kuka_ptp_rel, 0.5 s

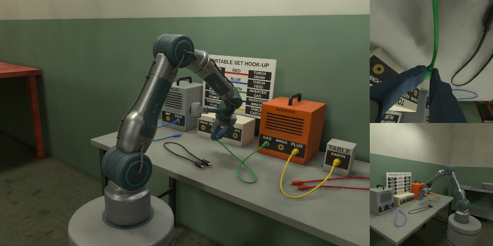R joints 19 22 106 41 49 -90, 593 -68 937, 32 41 -85, -70 71 8, 12. Torso joints 62. Base. Camera -656 -577 1405, 84 45 -29, 48 -88 2

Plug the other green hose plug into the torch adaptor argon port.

PTP_REL {A1 -5.88, A2 -2.42, A3 1.67, A4 -4.89, A5 -14.06, A6 25.78}
GRIP(0.0)
